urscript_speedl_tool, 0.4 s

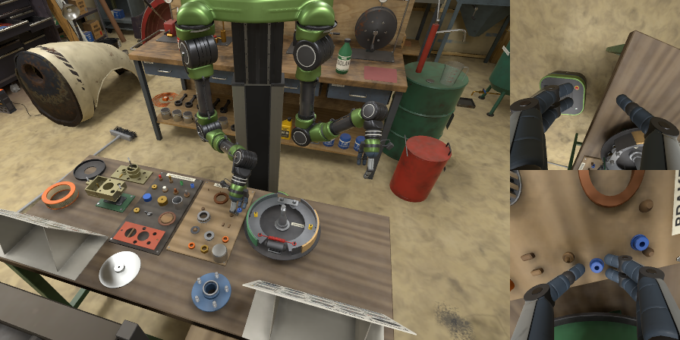R -81 981 816, 0 100 0, 45 0 89, 28, tips 0 -23 145, 12 22 146, -12 22 146. L 435 830 897, -1 100 -1, -5 -1 -100, 61, tips 0 40 145, 12 -39 147, -12 -39 147. Base. Camera 998, -1 68 73, 100 1 0

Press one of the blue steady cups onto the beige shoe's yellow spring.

speedl(in_tool([0.000, 0.000, 0.000, 0.00, 0.00, 0.00]), a=5) # right
rq_move(226) # right
set_thumb([0.000, 0.013, 0.000]) # right
set_index([0.000, -0.015, 0.000]) # right
set_middle([0.000, -0.013, 0.000]) # right
speedl(in_tool([0.000, 0.000, 0.000, 0.00, 0.00, 0.00]), a=5) # left
rq_move(130) # left
set_thumb([0.000, 0.000, 0.000]) # left
set_index([0.000, 0.000, 0.000]) # left
set_middle([0.000, 0.000, 0.000]) # left
set_base([0.000, 0.000, 0.000])
